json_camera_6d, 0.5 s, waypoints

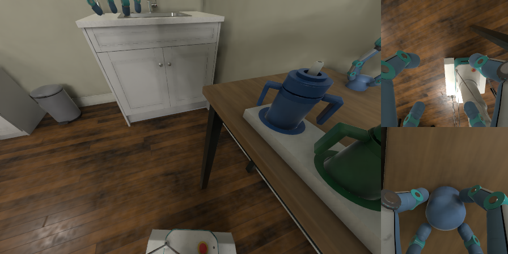R 531 -151 384, 0 70 71, -99 -12 11, 53, tips 0 -33 123, 32 0 124, 0 33 123, -33 0 123. L -173 -288 307, 0 71 71, 78 -44 44, 77, tips 0 46 122, 45 0 123, 0 -45 123, -45 0 123. Base. Camera 1001, 0 -71 -71
{"right": {"position": [0.531, -0.151, 0.384], "rotation": [-0.164, 0.705, -0.690, -0.987, -0.118, 0.113], "gripper": 0.053, "thumb": [0.000, -0.033, 0.123], "index": [0.032, 0.000, 0.124], "middle": [0.000, 0.033, 0.123], "ring": [-0.033, 0.000, 0.123]}, "left": {"position": [-0.173, -0.288, 0.307], "rotation": [-0.628, -0.551, 0.550, 0.778, -0.445, 0.443], "gripper": 0.077, "thumb": [0.000, 0.046, 0.122], "index": [0.045, 0.000, 0.123], "middle": [0.000, -0.045, 0.123], "ring": [-0.045, 0.000, 0.123]}, "base": [0.000, 0.000, 0.000]}

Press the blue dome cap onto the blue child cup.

{"right": {"position": [0.531, -0.145, 0.392], "rotation": [-0.163, 0.705, -0.690, -0.987, -0.118, 0.112], "gripper": 0.030, "thumb": [0.000, -0.026, 0.122], "index": [0.023, 0.000, 0.122], "middle": [0.000, 0.025, 0.122], "ring": [-0.026, 0.000, 0.122]}, "left": {"position": [-0.173, -0.288, 0.307], "rotation": [-0.628, -0.551, 0.550, 0.778, -0.445, 0.443], "gripper": 0.078, "thumb": [0.000, 0.046, 0.122], "index": [0.046, 0.000, 0.123], "middle": [0.000, -0.046, 0.123], "ring": [-0.046, 0.000, 0.123]}, "base": [0.000, 0.000, -0.001]}
